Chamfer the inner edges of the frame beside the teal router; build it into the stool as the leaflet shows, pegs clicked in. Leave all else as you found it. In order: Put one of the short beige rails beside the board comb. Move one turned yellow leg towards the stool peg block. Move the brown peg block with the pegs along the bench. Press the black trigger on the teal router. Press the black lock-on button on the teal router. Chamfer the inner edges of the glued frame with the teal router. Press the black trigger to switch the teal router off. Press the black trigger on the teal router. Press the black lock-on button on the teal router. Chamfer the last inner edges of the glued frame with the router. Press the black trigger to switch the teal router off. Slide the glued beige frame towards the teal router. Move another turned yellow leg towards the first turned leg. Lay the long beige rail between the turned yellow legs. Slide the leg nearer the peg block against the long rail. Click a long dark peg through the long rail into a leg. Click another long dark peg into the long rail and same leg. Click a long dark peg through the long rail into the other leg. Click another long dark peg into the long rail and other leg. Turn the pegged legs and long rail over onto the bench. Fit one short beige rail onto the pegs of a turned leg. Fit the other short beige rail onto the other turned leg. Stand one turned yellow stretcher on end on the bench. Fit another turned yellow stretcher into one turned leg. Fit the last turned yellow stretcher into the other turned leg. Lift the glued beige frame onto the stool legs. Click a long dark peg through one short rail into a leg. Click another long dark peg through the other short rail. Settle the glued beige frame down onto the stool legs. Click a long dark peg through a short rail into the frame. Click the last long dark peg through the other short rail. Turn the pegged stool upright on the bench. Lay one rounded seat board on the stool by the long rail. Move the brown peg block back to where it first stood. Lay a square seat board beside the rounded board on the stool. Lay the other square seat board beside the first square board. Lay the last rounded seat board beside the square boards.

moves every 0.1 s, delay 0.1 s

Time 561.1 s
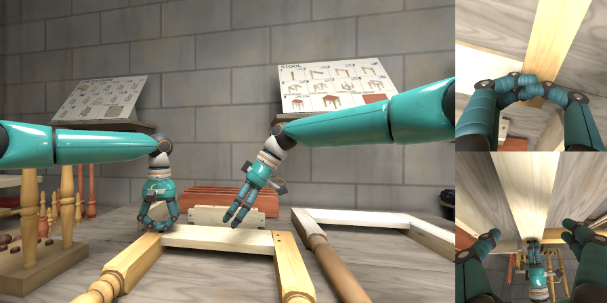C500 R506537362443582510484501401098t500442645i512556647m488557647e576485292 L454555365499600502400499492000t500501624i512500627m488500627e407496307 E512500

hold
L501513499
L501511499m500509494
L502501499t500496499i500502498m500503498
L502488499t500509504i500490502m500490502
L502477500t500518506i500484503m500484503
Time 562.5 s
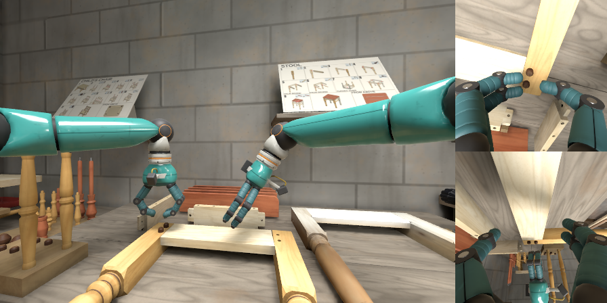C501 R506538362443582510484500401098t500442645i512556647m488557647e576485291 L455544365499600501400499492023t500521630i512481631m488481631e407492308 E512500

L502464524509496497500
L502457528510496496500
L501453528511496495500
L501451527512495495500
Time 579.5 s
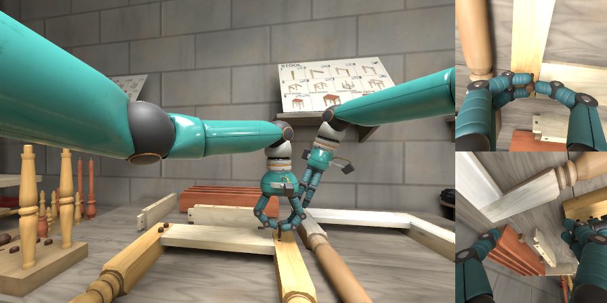C501 R561531377475592530444512418098t500442645i512556647m488557647e592475287 L534548353502600501400502508003t500513628i512492630m488492631e470492312 E512500

L500501500
L500502500t500496498m500502499
L500503501
hold
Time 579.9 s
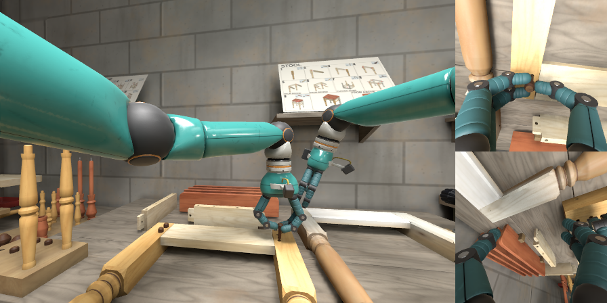C501 R561531377475592530444512418098t500442645i512556647m488557647e592475287 L534549353502600501400502508003t500512628i512492630m488492631e470493312 E512500

L500502501t500498499m500504498
L500502501
L500503500
L500503500
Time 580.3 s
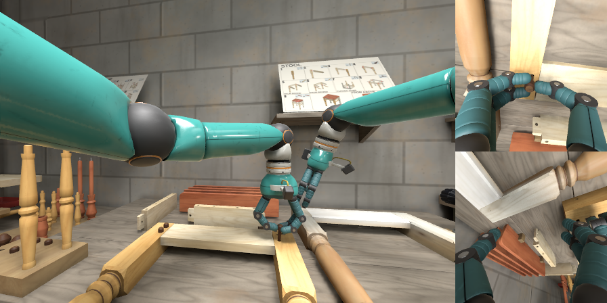C501 R561531377475592530444512418098t500442645i512556647m488557647e592475287 L534550353502600501400502508003t500513628i512492631m488492631e470493312 E512500

L499503500
L499503500
L499503500
L499503500
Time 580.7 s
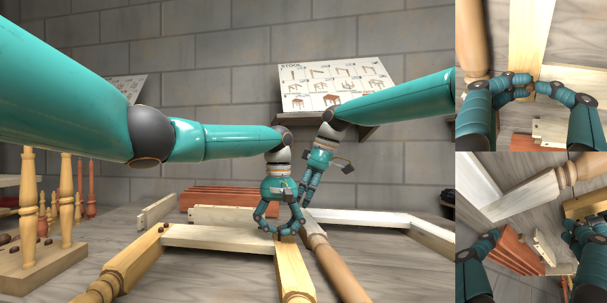C501 R561531377475592530444512418098t500442645i512556647m488557647e592475287 L534551353502600501400502508003t500513628i512492630m488492631e470494312 E512500

hold
hold
hold
L499502500
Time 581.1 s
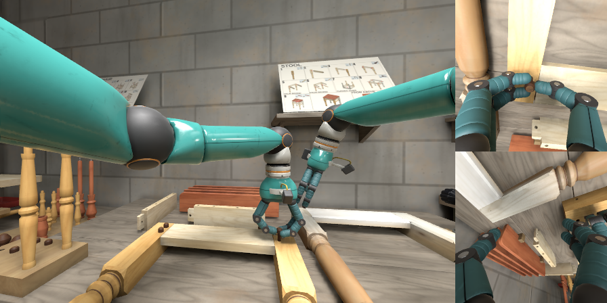C501 R561531377475592530444512418098t500442645i512556647m488557647e592475287 L534552353502600501400502508003t500513628i512492630m488492631e470494312 E512500

L499504500
L500506500
L500507500
hold
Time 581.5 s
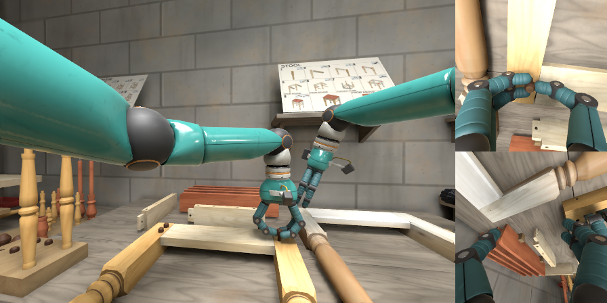C501 R561531377475592530444512418098t500442645i512556647m488557647e592475287 L534553353503600501400503508003t500513628i512492630m488493630e470495312 E512500

hold
L499504500
hold
Lm500502500
Lt500499500i500501500m500501500
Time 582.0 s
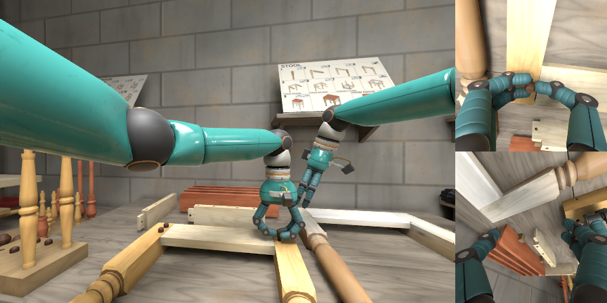C501 R561531377475592530444512418098t500442645i512556647m488557647e592475287 L534553353503600501400503508003t500513628i512492630m488492630e470495312 E512500

Lt500501500i500499500m500499500
Lt500502500i500498500m500498500
Lt500504500i500496500m500496500
Lt500504500i500496500m500496500
Li500496500
Lt500499500m500498500
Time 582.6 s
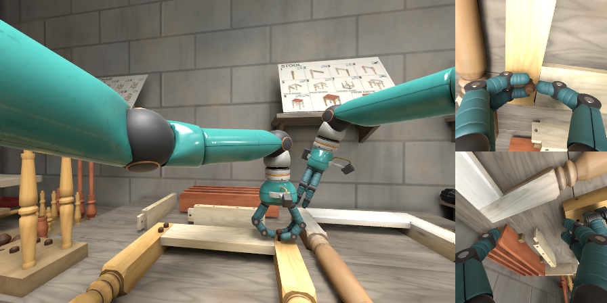C501 R561531377475592530444511418098t500442645i512556647m488557647e592475287 L534554353502600501400502508010t500516628i512489630m488489630e470495312 E512500

hold
hold
L500499500i500498500m500497500
Lt500501501i500498501
L500498500
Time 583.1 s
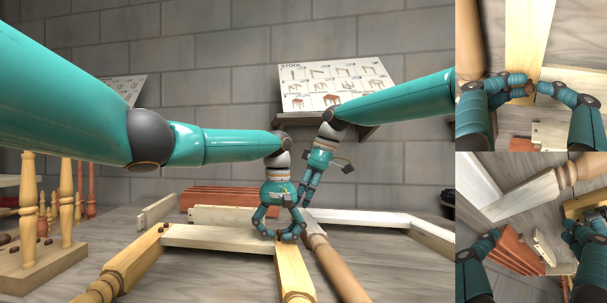C501 R561531377475592530444512418098t500442645i512556647m488557647e592475287 L534554353502600501400502508012t500516628i512486630m488487630e470495312 E512500

L500497500
L500495500
L500492500500500501500
L500489500499500502500
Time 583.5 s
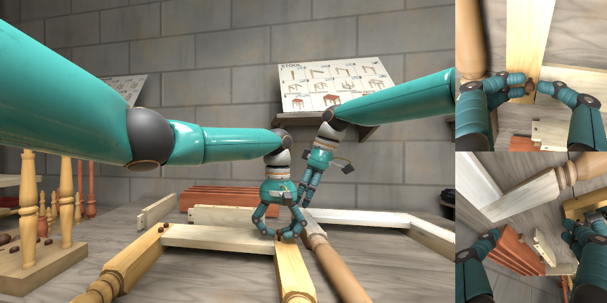C501 R561531377475592530444512418098t500442645i512556647m488557647e592475287 L534553353502600501400502508015t500516629i512485631m488485630e469495312 E512500

L500490500
L500492500500500501500
hold
L500499500
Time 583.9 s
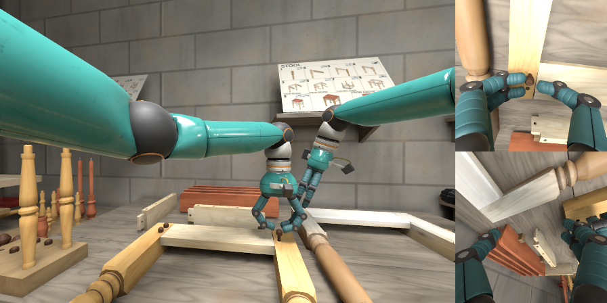C501 R561531377475592530444512418098t500442645i512556647m488557647e592475287 L533548353500600501400500508015t500516629i512485631m488484630e471492312 E512500

L500500500
hold
Lt500495500i500504500m500504500
Li500505500m500505500
Lt500495500i500505500
Lt500497500i500505500m500505500
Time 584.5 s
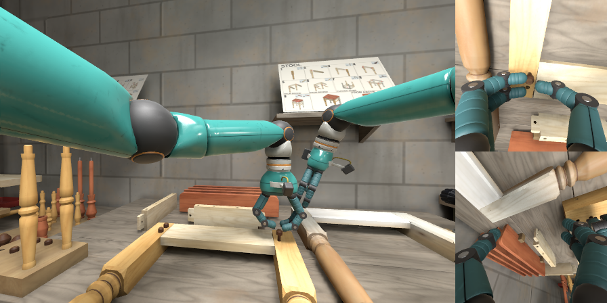C501 R561531377475592530444512418098t500442645i512556647m488557647e592475287 L533548353500600501400500508009t500513629i512487631m488487630e471492312 E512500

Lt500497500i500505500m500505500
Lt500497500i500505500m500505500
Lt500497500i500504500m500505500
Lt500496500i500503500
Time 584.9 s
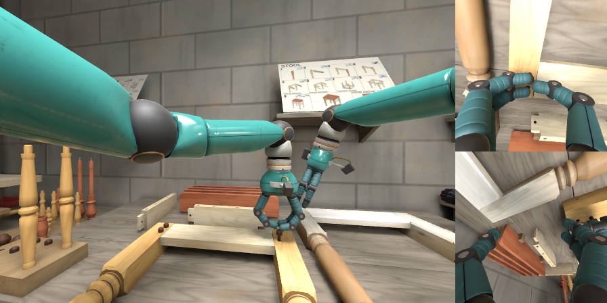C501 R561531377475592530444512418098t500442645i512556647m488557647e592475287 L533548353500600501400500508000t500509629i512493631m488493630e471492312 E512500

Lt500500499i500502499m500501499
Lt500494496i500506497m500505497
Lt500489492i500511493m500510494
L500501500t500484489i500514491m500513492
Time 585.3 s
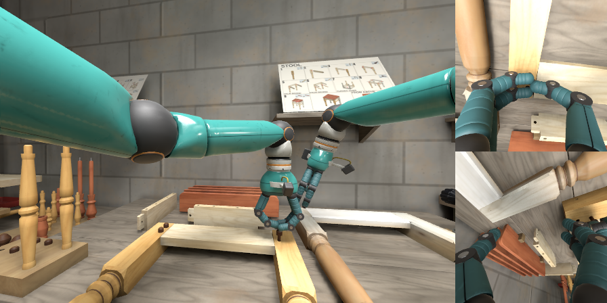C501 R561531377475592530444512418098t500442645i512556647m488557647e592475287 L533548353500600501400500508000t500507628i512496630m488496630e471492312 E512500

L500503500t500489493i500509494m500509495
L500506500t500495498i500504498m500504498
L500508500t500500501i500499500m500500501
L500510500t500503502i500498501m500498501
